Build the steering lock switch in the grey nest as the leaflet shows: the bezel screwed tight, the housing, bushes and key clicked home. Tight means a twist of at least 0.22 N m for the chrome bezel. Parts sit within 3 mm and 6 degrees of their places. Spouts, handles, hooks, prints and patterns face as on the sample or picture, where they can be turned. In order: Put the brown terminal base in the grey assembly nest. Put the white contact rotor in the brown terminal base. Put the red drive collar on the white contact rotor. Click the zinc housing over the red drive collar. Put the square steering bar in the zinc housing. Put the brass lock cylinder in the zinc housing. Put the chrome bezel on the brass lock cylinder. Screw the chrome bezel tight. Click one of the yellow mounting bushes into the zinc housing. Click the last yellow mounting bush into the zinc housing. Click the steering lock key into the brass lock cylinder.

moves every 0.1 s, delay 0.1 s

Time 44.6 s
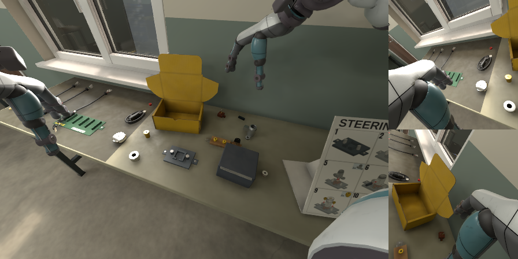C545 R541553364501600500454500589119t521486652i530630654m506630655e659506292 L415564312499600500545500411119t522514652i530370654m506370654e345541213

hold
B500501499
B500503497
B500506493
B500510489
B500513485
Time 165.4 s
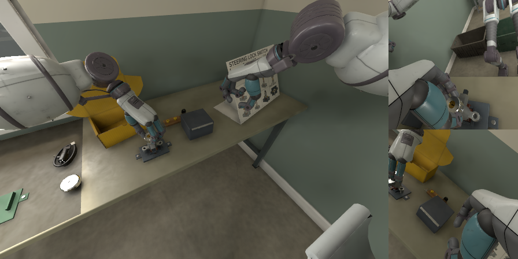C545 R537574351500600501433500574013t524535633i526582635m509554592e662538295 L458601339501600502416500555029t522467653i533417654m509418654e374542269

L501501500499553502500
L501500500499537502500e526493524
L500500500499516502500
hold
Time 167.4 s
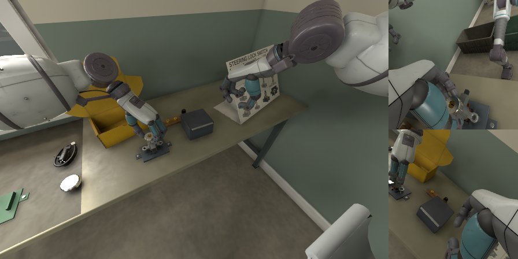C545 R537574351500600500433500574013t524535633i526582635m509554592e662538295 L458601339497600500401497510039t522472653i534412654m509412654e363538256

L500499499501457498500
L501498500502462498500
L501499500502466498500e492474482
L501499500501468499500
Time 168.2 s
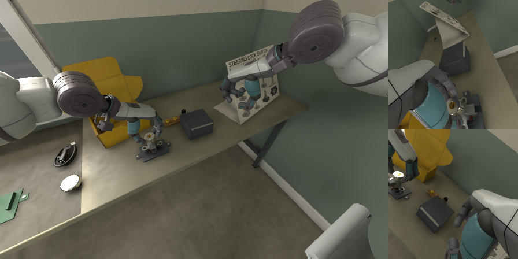C545 R537575352500600501433500574013t524535633i526582635m509554592e662538295 L458601338499600500441499420040t521472653i534412654m509412654e356529244

L501502500500461500500e503555509
L501498501501459500500e509551515
L500501500501471500500
L500499501502487501500
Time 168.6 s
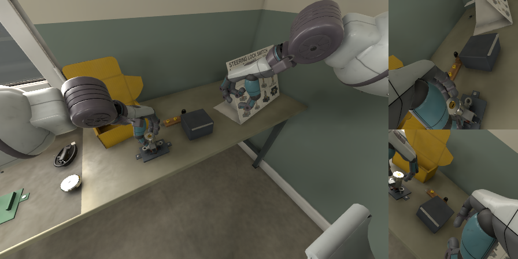C545 R537574351500600500433500574013t524535633i526582635m509554592e662538295 L459601338500600499489499401040t521472653i534412654m509412654e359547248

hold
L500500499500500501500
hold
Lm500501500
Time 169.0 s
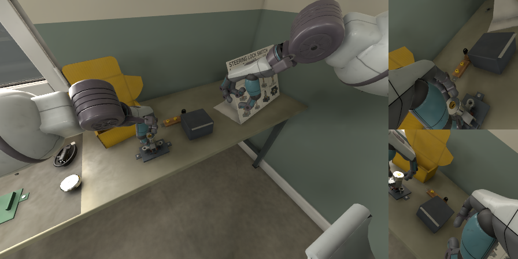C545 R537574351500600501433500574013t524535633i526582635m509554592e662538295 L459600338499600500494500400040t521472653i534412654m509412654e359546249

L500501500500501500500t500496500i500504500m500504500
L500501500500503500500m500505500
L500500500500504500500i500504500m500505500
L500500500500504500500t500501500i500504500m500505500
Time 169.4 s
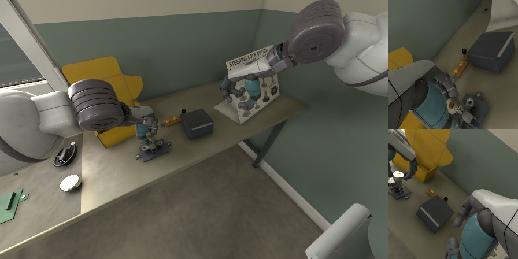C545 R537574351500600500433500574013t524535633i526582635m509554592e662538295 L459600338499600500491500400033t521469653i534415654m509416654e359547248

L500500500500503500500t500502500m500499500
L500500500500505500500t500496500i500501500m500501499
L500500499500517500500t501488498i499502499m500504498
L499500499500531500500t501488498i499503499e492491485
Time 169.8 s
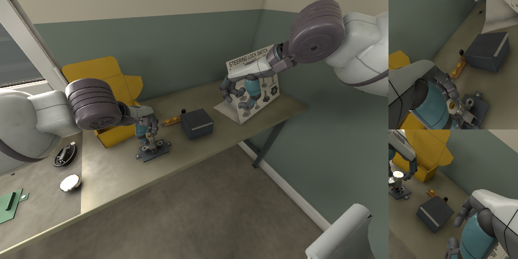C545 R537574351500600500433500574013t524535633i526582635m509554592e662538295 L459600338499600500480500402031t522468653i534416654m509417654e358547246

L499500500500538499500i499504499m500505499e492486486
L499500501500538499500t500489497i499506498m500506498
L499500501500537499500t500488497m499507498
L499500501500537499500t500487497i499507499
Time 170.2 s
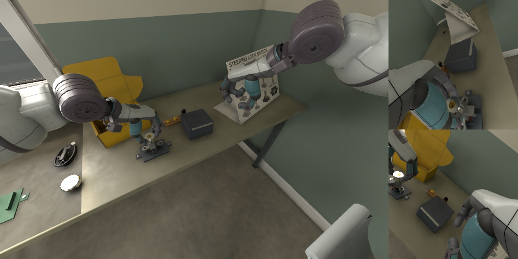C545 R537574351500600501433500574013t524535633i526582635m509554592e662538295 L459601338499600501433500426030t522467653i533416654m509417654e356543243

L499500501499537499500m500507498e504506508
L499500500499537499500e508504515
L500501500499539500500
L500501501499542500500e518513529
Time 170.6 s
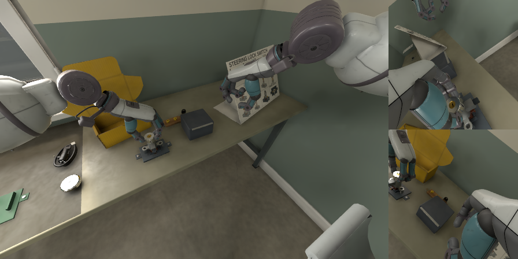C545 R537574351500600501433500574013t524535633i526582635m509554592e662538295 L458601338500600501405500470030t522467653i533416655m509418654e359546248

L500501501499546500500
L500501500499549500500e528509539
L500501500500552501500
L500501500499554501500e536500544
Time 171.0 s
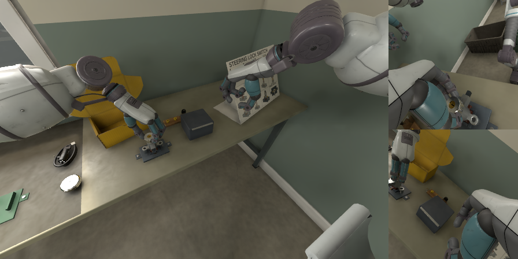C545 R537574351500600501433500574013t524535633i526582635m509554592e662538295 L458601339502600501411501545030t522467653i533416655m509417654e369551263

L501502500499554501500t499487497
L501501501499554501500e539490542
L501501501499547502500e533476534
L500501500499529502500
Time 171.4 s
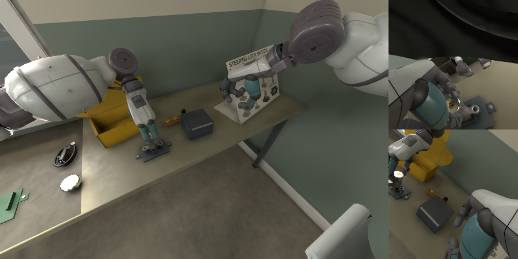C545 R537574351500600500433500574013t524535633i526582635m509554592e662538295 L458601339502600499455502589030t521467653i533417655m509417654e383547278

Le508488508
L499501499
hold
L500501500500500501500t500490498i500504499m500505498
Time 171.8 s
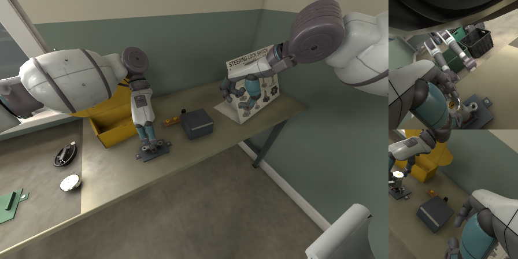C545 R537574351500600500433500574013t524535633i526582635m509554592e662538295 L458601339501600499463502593030t521467653i533417655m509418654e385544280

L500501500500501501500t500497499i500501499m500502499e501495501
L500501500500503501500t501500500i500499500m500499500e503490503
L500500500500504500500t501500500e503488503
L500500500500504500500t500501500i500499500m500499500e503489503
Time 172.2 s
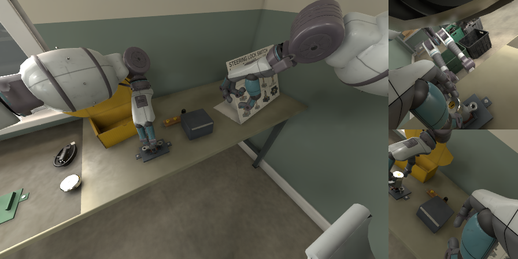C545 R537574351500600501433500574013t524535633i526582635m509554592e662538295 L458601339500600499467501594033t522469653i533416655m509416654e386541281

L499501500500503500500i500499500m500499500e503492503
L500500500500499500500t499503500i500497500m500497500
L500500500501480500500m500496500
L499500499501459500500t500502500i500497500
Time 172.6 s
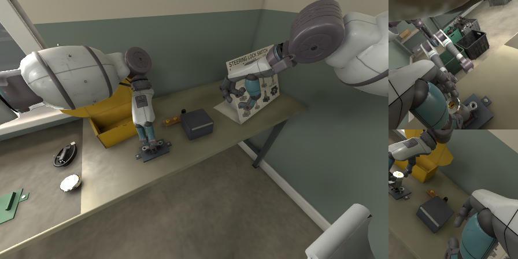C545 R537574351500600500433500574013t524535633i526582635m509554592e662538295 L458601339500600499460501592038t521472653i533413655m509413654e384539280

L497500499500446500500
L498499499500443499500e461506459
L499499499501443499500
L500498500501444499500e463493453
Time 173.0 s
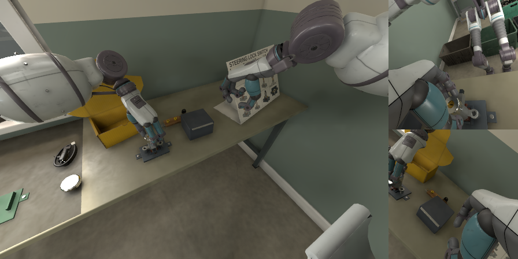C545 R537574351500600500433500574013t524535633i526582635m509554592e662538295 L458601338499600500407499538040t521472653i533411655m509412654e370541264

L500498499501448498500
L500498499501452498500e475481462
L500499499502457498500
L501499500502462499500
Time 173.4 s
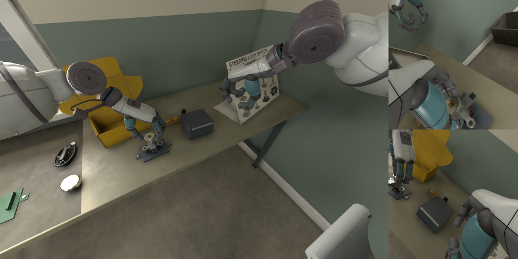C545 R537574351500600500433500574013t524535633i526582635m509554592e662538295 L458601338499600500405499470040t521472653i533411655m509412654e359534250

L502499500501466499500e492475483
L501498500501468499500
L501499499501469499500e497484491
L501500499500469500500e496503494
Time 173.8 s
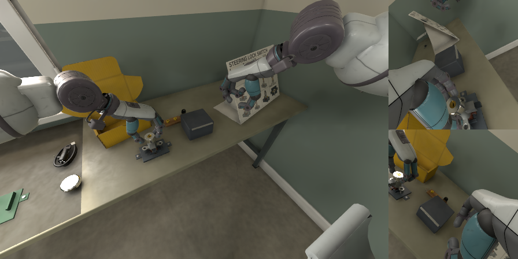C545 R537574351500600500433500574013t524535633i526582635m509554592e662538295 L458601338499600500428500430040t521472653i533411655m509412654e357525244

L501500499500469500500e497525498
L501500500501466500500e499542502
L500502500501460500500e504555509
L500501501501458500500e510545517
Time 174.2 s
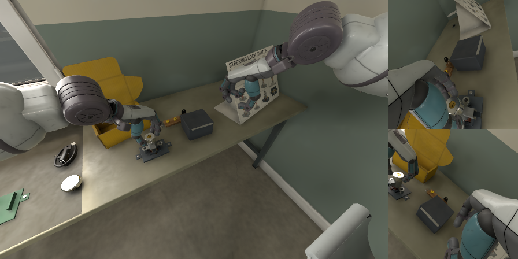C545 R537574351500600501433500574013t524535633i526582635m509554592e662538295 L459601338500600499470499405040t521472653i533411655m509412654e357540245

L501499501501471501500
L501498501501488501500
hold
hold
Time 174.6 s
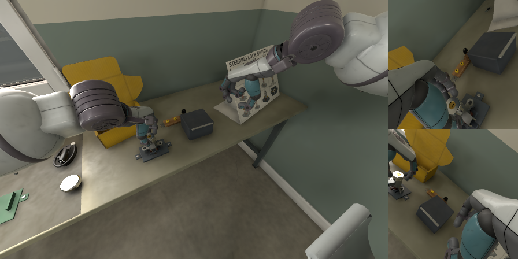C545 R537574351500600500433500574013t524535633i526582635m509554592e662538295 L459601338500600500495500400040t521472653i533411655m509412654e359546249

L500500500500502501500t500499500i500501500m500501500
L500500500500503501500t500495500i500505500m500505500
L500500500500504500500
L500500500500504500500i500505500m500505500
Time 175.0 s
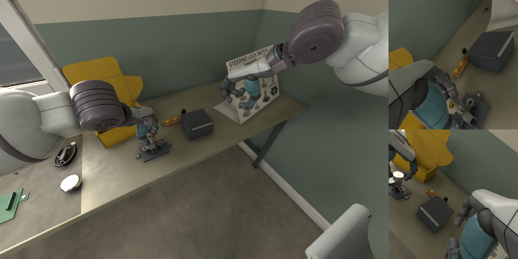C545 R537574351500600500433500574013t524535633i526582635m509554592e662538295 L459601338499600500492500400033t521469653i534415655m509416654e359545248

L500500500500504500500t500502500i500505500m500505500
L500500500500506500500t501500500i500501500m501500500
L500500500500517500500t501493499i500502499m500501499
L499500499500530500500t501485497i499504498m500503498e492487486
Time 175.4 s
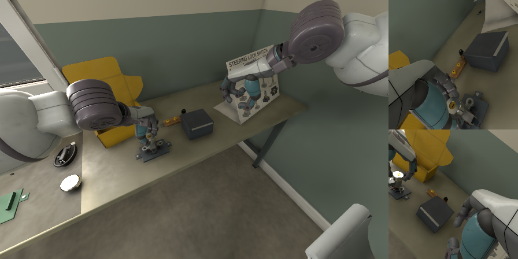C545 R537574351500600500433500574013t524535633i526582635m509554592e662538295 L459601338499600500479500402032t522469653i534417655m509417654e358545247

L499500500500537499500t501483496i499507498m499507497
L499499500500537499500t500486497
L499500501500536499500t500486497i499509498m500508498e500497499
L499500501499536499500
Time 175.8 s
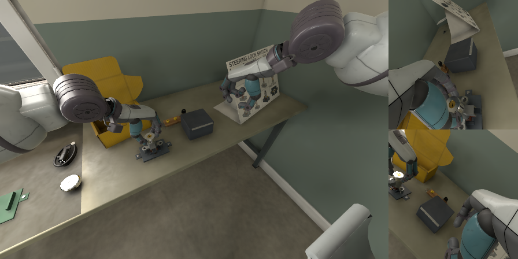C545 R537574351500600501433500574013t524535633i526582635m509554592e662538295 L458601338499600501429500429029t522467653i534417654m509418654e356541243

L499500501499536499500e505516508
L500500500499537500500e508530512
L500501500499539500500
L500501500499543500500
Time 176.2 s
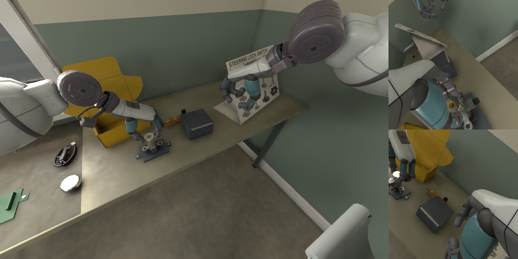C545 R537574351500600501433500574013t524535633i526582635m509554592e662538295 L458601338499600501405500469029t522467653i534417654m509418654e359550248

L500501500499547500500e523512534
L500501500499551501500
L500501500499553501500e533502544
L500501500499553501500
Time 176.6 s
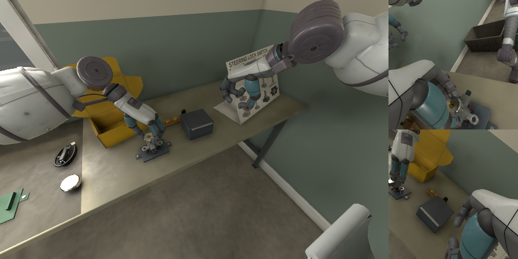C545 R537574351500600501433500574013t524535633i526582635m509554592e662538295 L458601338501600501407500537029t522467653i534417654m509418654e369554263

L500501500499553502500e537494543
L500501500499554502500e537482541
L500501500499547502500e531466534
L500501500499528502500
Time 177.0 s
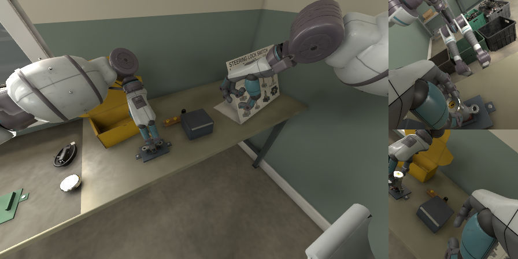C545 R537574351500600500433500574013t524535633i526582635m509554592e662538295 L458601339501600500455500590029t522467653i534417654m509418654e383548278

Lt500485496i499507498
L499501499500502501500e502495502
hold
hold
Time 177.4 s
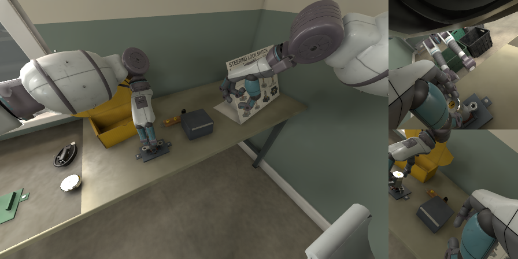C545 R537574351500600501433500574013t524535633i526582635m509554592e662538295 L458601339500600500464500593029t521467653i534418654m509418654e385544280

L500501500500501501500t500489497i499505499m500505498e501496501
L499501500500502501500t500496499i500502499m500502499e501491501
L499500500500503500500t500501500i500499500m500499500e503488504
L499500500500504500500e502489502
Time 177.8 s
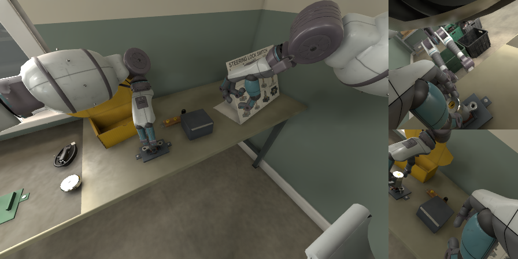C545 R537574351500600500433500574013t524535633i526582635m509554592e662538295 L458601339500600500467500594031t521469653i534417654m509417654e385541280

L500500500500504500500i500499500m500499500e503493503
L500500500500500500500t500501500i500499500m500499500e500496500
L500500500500480500500t500503500i500497500m500497500e488501490
L499499500500458500500t500503500m500497500
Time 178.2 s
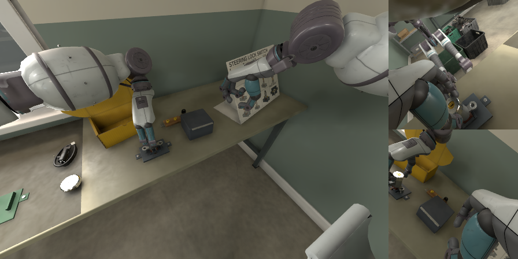C545 R537574351500600500433500574013t524535633i526582635m509554592e662538295 L458601339499600500461500592035t520471653i534415654m509415654e384539279

L498499499500446500500
L498499499500443500500i500499500m500498500
L499499499501443499500t501500500i500499500e461503455
L500499500501443498500i500499500
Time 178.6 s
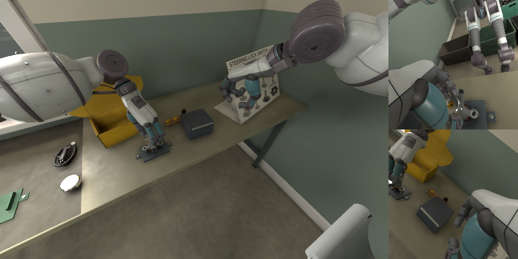C545 R537574351500600500433500574013t524535633i526582635m509554592e662538295 L458601338497600499408498538040t521472653i534413654m509412654e370541265

L500498500502447498500i500499500e468489456
L500499500501452498500
L500498500501457499500e481478469
L501499499501462499500
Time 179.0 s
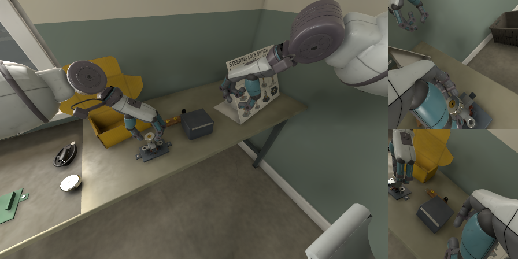C545 R537574351500600500433500574013t524535633i526582635m509554592e662538295 L458601338498600499407498464040t521472653i534412654m509412654e360535250

L501498499502465499500e491474481
L501500499502466499500
L501499500501467499500e497487492
L502500500501468499500e496509494
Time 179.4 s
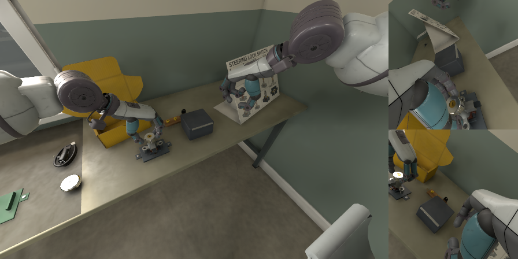C545 R537574351500600500433500574013t524535633i526582635m509554592e662538295 L458601338499600499430498429040t521472653i534412654m509412654e357526245

L501501500501468500500e496530497
L501500500501465500500e499544502
L501502499500460500500e505558510
L501500501501460500500e512558516
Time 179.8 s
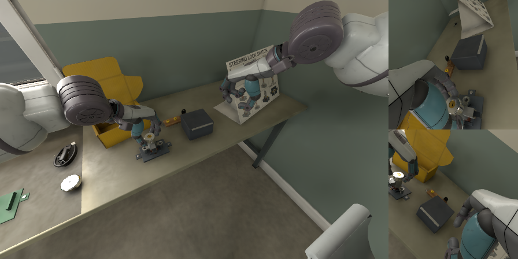C545 R537574351500600501433500574013t524535633i526582635m509554592e662538295 L459601338500600499472499404040t521472653i534412654m509412654e357543246

L500500501501474501500e511538513
L500500500501489501500
L500499500
hold
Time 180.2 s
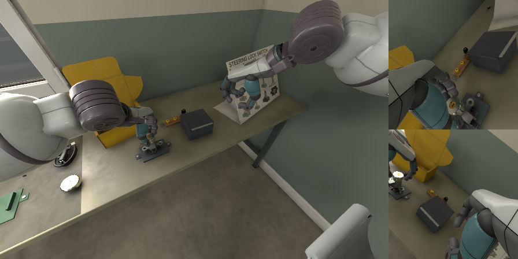C545 R537574351500600501433500574013t524535633i526582635m509554592e662538295 L459601338500600500496500400040t521472653i534412654m509412654e360553249

L500500500500501501500t500499500i500501500m500502500
L500501500500502501500t500496500i500504500m500505500
L501501500500503500500
L500500500500504500500t500496500i500504500m500505500
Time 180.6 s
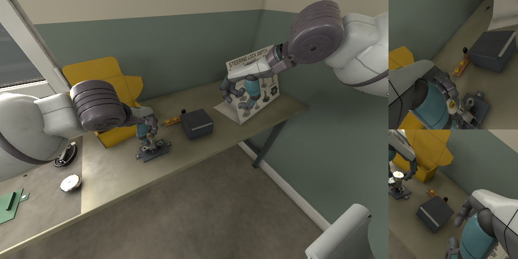C545 R537574351500600500433500574013t524535633i526582635m509554592e662538295 L459601338499600500493500400034t521470653i534415654m509416654e360553249

L500500500500504500500t500502500i500504500m500505500
L500500500500504500500t500501500i500499500m500501500
L500500500500507500500t501484496i499506498m500506497
L499500499500520500500t503468491i498513496m499513494e493491489
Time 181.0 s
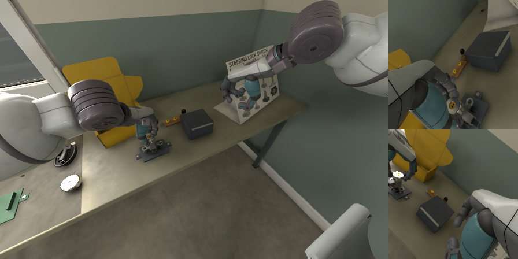C545 R537574351500600500433500574013t524535633i526582635m509554592e662538295 L459601338499600500486500401031t522469653i534417654m509418654e359553247

L500500499500533500500t504461486i498519495m499519492e490485485
L499499500500539499500i498519494e492479488
L499499500500539499500t503463486i497520494m499520492e495470494
L499500501499537499500e499476501
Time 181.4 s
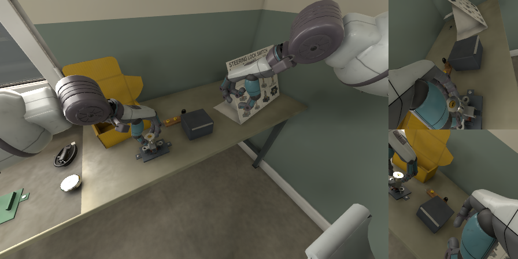C545 R537574351500600500433500574013t524535633i526582635m509554592e662538295 L459601338498600500441499420027t522466653i534417654m509418654e356544243

L500499501499533499500
L500500501499527499500
L500500500500522500500e504506507
L500500500500519500500
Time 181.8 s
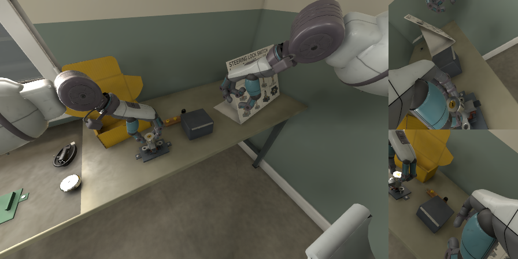C545 R537574351500600501433500574013t524535633i526582635m509554592e662538295 L459601338499600500414499449027t522466653i533417654m508419654e357543245

L500500500500519500500
L500500500499519500500
L500500500499519500500e507505512
L500500500499518500500
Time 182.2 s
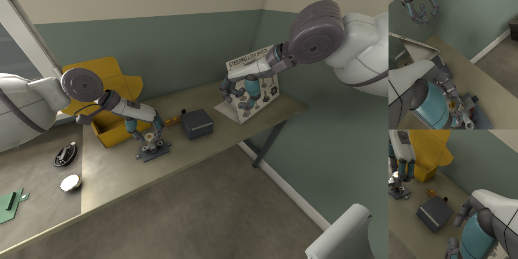C545 R537574351500600501433500574013t524535633i526582635m509554592e662538295 L459601338499600500403500474027t523466653i533417654m508420654e360546249

L500500500500518500500t501462485m500518492
L500500500500519501500
L500501499500517501500
L500501500499513500500
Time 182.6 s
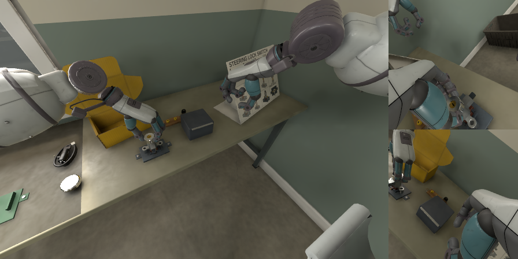C545 R537574351500600501433500574013t524535633i526582635m509554592e662538295 L458601338499600501400499498027t525466653i533417654m509420654e363549254

L500500500500500500500t497462485i498521493
hold
hold
hold
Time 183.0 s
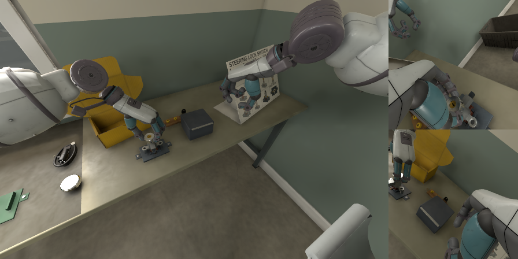C545 R537574351500600501433500574013t524535633i526582635m509554592e662538295 L459601339499600501400499498027t524466653i534417654m509420654e363549254

hold
L500500500500502500500
L500500499500508500500
L500500499500514500500
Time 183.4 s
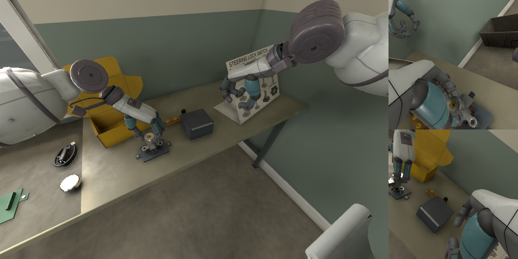C545 R537574351500600501433500574013t524535633i526582635m509554592e662538295 L458601338500600501400500502027t524466653i534417654m509420654e363550255

L500500499500512500500t497462485m499517493
hold
hold
L499500500500497500500t497471490i498516495m500513495e499495499
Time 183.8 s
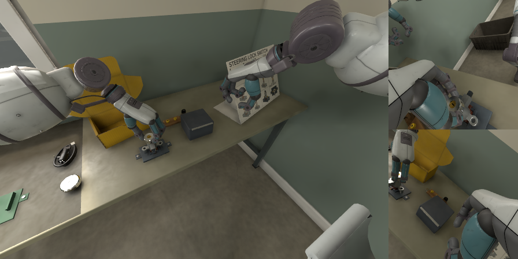C545 R537574351500600500433500574013t524535633i526582635m509554592e662538295 L458601338500600501401500511027t525466653i534417654m508420654e365551257

L499500500500493500500t498490498i499505499m500505499
L499500499500491500500t500501500i500499500m501500500
L500500499500491500500m500500499
L499501500500491500500t501500500i500499500m500500499
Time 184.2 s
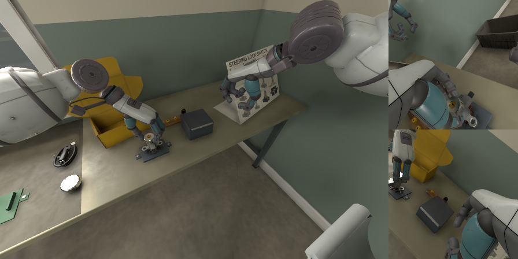C545 R537574351500600500433500574013t524535633i526582635m509554592e662538295 L458601338500600501400500499031t524469653i534415654m508418654e363549254

L499501500500491500500t501500500m500500499
L500500500500494500500t501502500i500497500m500498500
Lt499506500i500493500m500493500
Lt498506500m501492500
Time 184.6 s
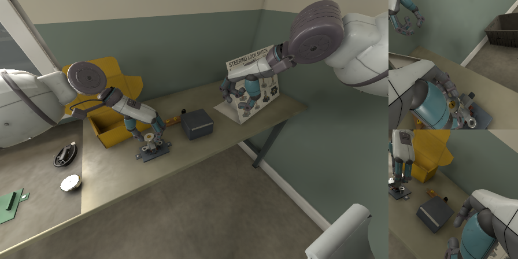C545 R537574351500600500433500574013t524535633i526582635m509554592e662538295 L458601338499600501400499491038t524471653i534412654m508414654e362549253

Lt498503500i500498500
R498501501t500501500i500498500 L500499500t498500500i500501500m501499500
R486506506500502500500 L500494500
R472513511500503500500t500503499i500497499m500500498 L499488500i500501500
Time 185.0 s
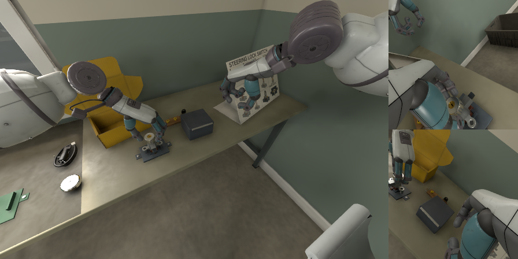C545 R535575352500600501434499575012t524535633i526580635m509554592e661537297 L458600338499600501400499491044t522474653i534410654m509410654e361549253

R459519516501504500500t500499500i500499500m500500501 L495481499500498500500e496487496
R453522519501505501500t500501499i500498499m499500500 L488478496500496500500
R450522519501506501500t500500501i500501500m500500501 L474481489500492500500
R450521519502506501500i500501500e456492548 L460489483500488500500e478493459
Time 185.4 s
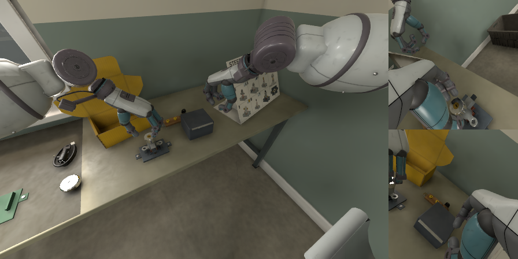C545 R517583359499600501439499579010t524536633i526579635m508554592e647534316 L453592336499600501401499485043t522474653i534410654m509410654e358544247

R449522518502506501500 L451496479499485499500e475495449
R449522519502505501500 L450498479499485499500e478496449
R450523519502505501500 L451499479499485499500m500500501e480498447
R451522520502506501500 L451499480500485500500e483497447
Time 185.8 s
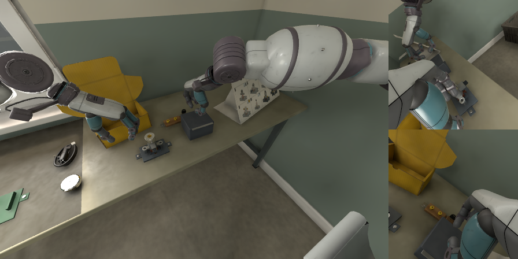C545 R497592367499600502445497584010t524536634i526580635m509554592e628533334 L434591328500600500407500464043t522474653i534410654m509410654e349542227

R451523520502506501500 L451499479500485500500e486497449
R452524520502505501500 L451499479500485500500e489498450
R457527521502505501500 L453499480500486500500e492498454
R463527521502505501500 L458498483500487500500e494497458
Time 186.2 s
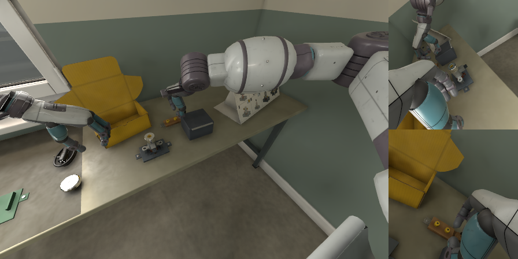C545 R477602375498600504452496587010t524536634i526580635m509554592e607535346 L414591320500600501416500446043t522474653i534410654m509410655e344541206

R475526517 L467500486499490500500e496498467
R486521513501502501500 L476499490500493500500
R495513507 L487499495
hold
